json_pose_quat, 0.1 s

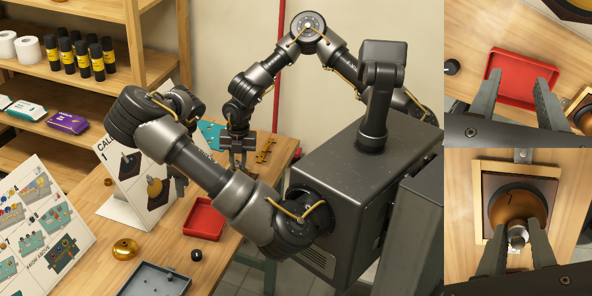R 503 -62 925, 0 0 -100, -78 -62 0, 24. L 487 179 990, 0 0 -100, 55 -83 0, 38. Base. Camera -363 864 1929, 57 -57 -59, -71 -71 -1
{"right": {"position": [0.503, -0.062, 0.925], "rotation": [0.001, 0.901, -0.435, 0.000], "gripper": 0.024}, "left": {"position": [0.487, 0.179, 0.990], "rotation": [0.002, 0.957, 0.289, 0.000], "gripper": 0.038}, "base": [0.000, 0.000, 0.000]}

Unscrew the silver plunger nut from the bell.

{"right": {"rotation": [0.001, 0.973, -0.229, 0.000], "gripper": 0.000}}
